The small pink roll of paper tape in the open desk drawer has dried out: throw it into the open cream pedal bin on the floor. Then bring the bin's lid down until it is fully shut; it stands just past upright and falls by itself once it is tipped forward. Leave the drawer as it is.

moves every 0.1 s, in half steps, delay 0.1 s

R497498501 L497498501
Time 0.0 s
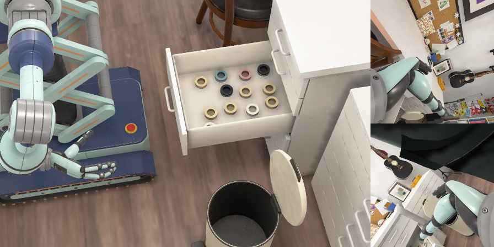C561 R434852424580515559558510419096t515488623i521606624m504606625r487607622e405773401 L503804576542484411411476462096t515512623i521394624m504394625r487393622e408870622

Rm500498500
Ri498500500m500481499r500489501
Ri496500500m500456485r500458494 L496498498
Ri495500500m502446462r502437467
Rm502461457r503451448
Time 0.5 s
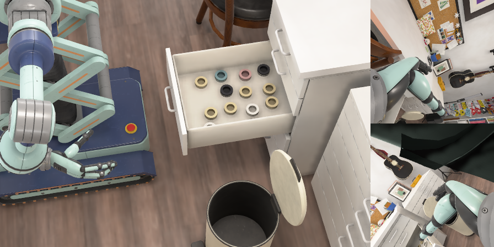C561 R434852424580515559558510419085t515488623i518605624m504570616r487575619e405773401 L503804576542484411411476462096t515512623i521394624m504394625r487393622e408870622

Ri498500500m502484471r502480459 L498498499
Rr501497481
Rm500499494r500499493
Rm500500495r500500495
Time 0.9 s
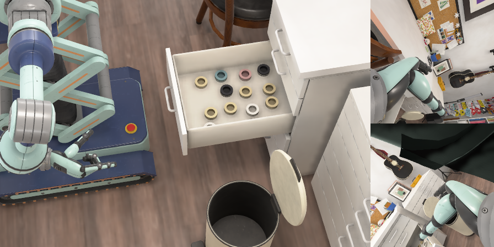C561 R434852424580515559558510419072t515488623i515605624m506544579r490539571e405773401 L503804576542484411411476462096t515512623i521394624m504394625r487393622e408870622

R498502499
R498506499e501500503 Le512500499
R498514499e501508503 L498496499e518506500
R496520498e501514503 Le524510501
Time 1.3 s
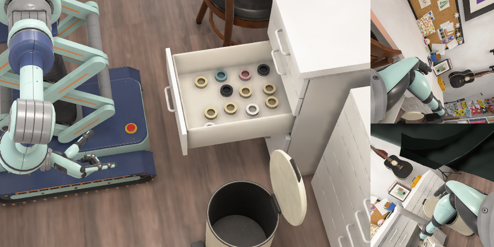C561 R435853424580515559558510419072t515488623i515606624m506544574r490540566e405775401 L503805576542484411411476462096t515512623i521394624m504394625r487393622e409871622

R496524498e501520503 Le529512501
R497530501e503524504 Le530514502
R497534501e503528504 Le533516502
R498538499e501532503 Le536516501
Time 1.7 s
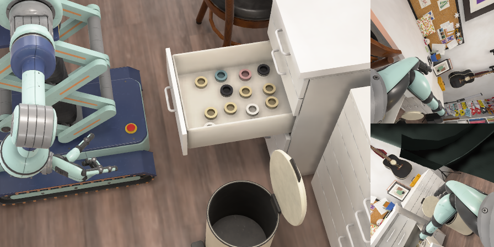C561 R434859424580515559558510419072t515488623i515606624m506544574r490540566e405782401 L503804576542484411411476462096t515512623i521394624m504394625r487393622e415875622

R498540499e501534503 Le538516502
R497542501e501536503 Le537516503
R497542501e501536503 Le535516502
R498540499e501536503 Le535514502
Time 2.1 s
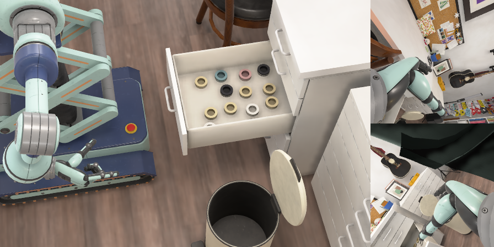C561 R434868424580515559558510419072t515488623i515606624m506544574r490540566e405790401 L503804576542484411411476462096t515512623i521394624m504394625r487393622e422878623

R498538499e503532504 Le533514502
R498534499e503530504 Le530512500
R497530501e501526503 L497498501e523510499
R498524499e501520503 Le518508500
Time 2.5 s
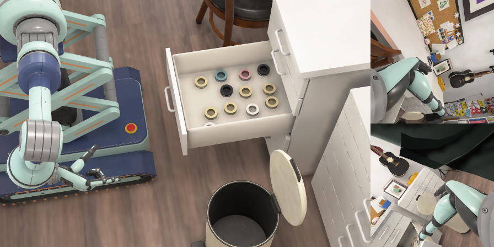C561 R435875424580515559558510419072t515488623i515606624m506544574r490540566e405797401 L503804576542484411411476462096t515512623i521394624m504394625r487393622e427880624

R496520498e501514503 Le512508499
R496514498 L496500498
hold
hold
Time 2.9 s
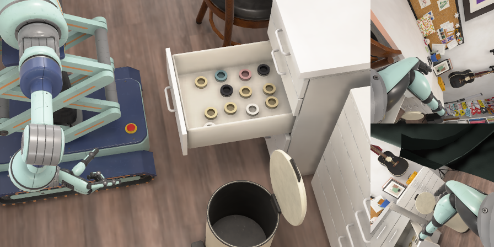C561 R434879424580515559558510419072t515488623i515606624m506544574r490540566e405801401 L503804576542484411411476462096t515512623i521394624m504394625r487393622e430881624

hold
R509502505495494504500t500501500i500499500
R522504509488486510500t500504501i500496501
R535506516484480514500t500508501i500493501 L497498501
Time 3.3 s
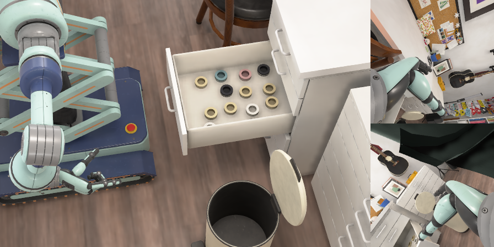C561 R436880424578518561560510420070t515489623i515604624m506544574r490540566e406798402 L503804576542484411411476462096t515512623i521394624m504394625r487393622e430882624

R545510521480476517500t500510501i500491501
R554512526478472516500t500510501i500490501
R558514531477470513500t500510500i500490500
R564518538478468511500t500510500i500495500
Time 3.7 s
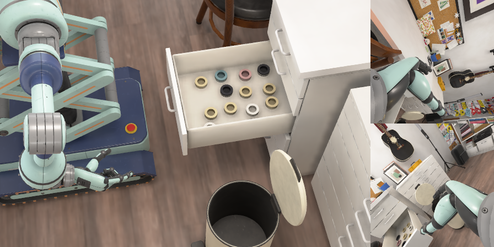C561 R446883430562535570573506432053t515500625i515593626m506544574r490540566e409790406 L503804576542484411411476462096t515512623i521394624m504394625r487393622e430882624

R570520543479468509500t500504500i500496500e519484515
R578522550479468505500t500503500i500496500e520500508
R583524557482466500500t500507500i500491500m500500499r500501499e517518498
R582526563487468495500t499500500i500499500m501500500e512538486
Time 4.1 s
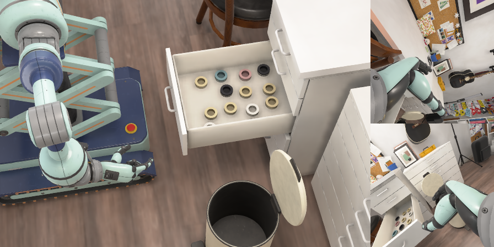C561 R459888439545548576585502448043t515507625i515587625m506544574r490540566e411788408 L503804576542484411411476462096t515512623i521394624m504394625r487393622e430882624

R583528566488470493500t500502500i500498500m500500501
R584528569491470491500t500498500i500502500m500500501r500500501
R583528571495472488500
R578528570496476486500
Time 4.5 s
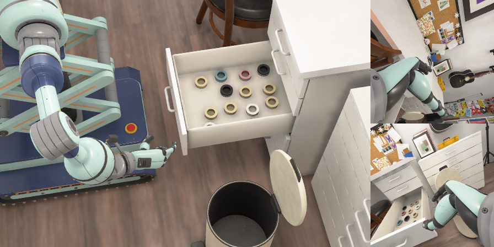C561 R479895455527553581596494472039t515510625i515583625m506544575r490541566e413803402 L503804576542484411411476462096t515512623i521394624m504394625r487393622e430882624

R573526572498476486500
R559520560500480487500
R546516547499486488500
R538514540500490491500
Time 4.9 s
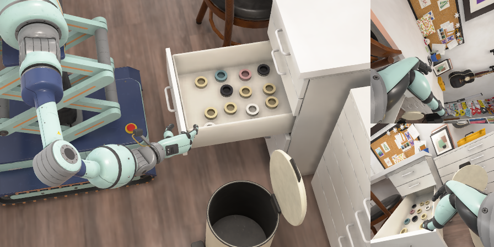C561 R492900468518551584598486487040t515509625i515584625m506544575r490541566e409824399 L503804576542484411411476462096t515512623i521394624m504394625r487393622e430882624

R534514538501492494500
R534516543501492494500
R537516546499492493500
R543518552500490491500
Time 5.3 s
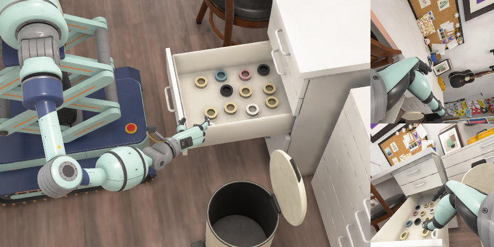C561 R503904478515550585598480495040t515509625i515584625m506544575r490541566e410848403 L503804576542484411411476462096t515512623i521394624m504394625r487393622e430882624

R548520559500490491500
R557522573499490493500
R562526580497490494500
R564526585495492497500
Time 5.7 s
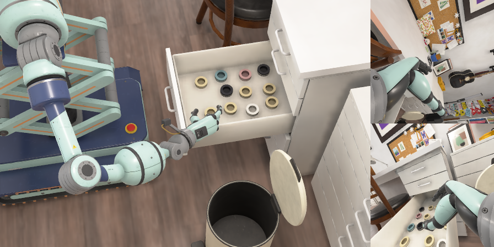C561 R514909491511549586597475502040t515509625i515584625m506544575r490541566e424859412 L503804576542484411411476462096t515512623i521394624m504394625r487393622e430882624

R564526588490494502500
R562526589486498506500
R558528592484502510500
R554530591481508515500
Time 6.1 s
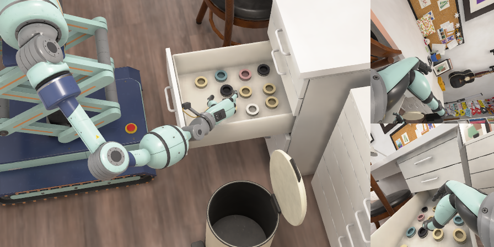C561 R527915507507554584597476507040t515509625i515584625m506544575r490541566e438862423 L503804576542484411411476462096t515512623i521394624m504394625r487393622e430882624

R551532592477512517500
R546538592474516516500
R541546594471520516500
R533554587472522515500
